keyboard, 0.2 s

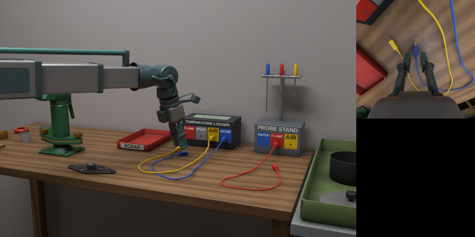R 3 354 1298, 22 97 13, 53 0 -85, 24. Base. Camera 400, 0 21 98, 100 1 0

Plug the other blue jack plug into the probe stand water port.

> d2 f14 w1
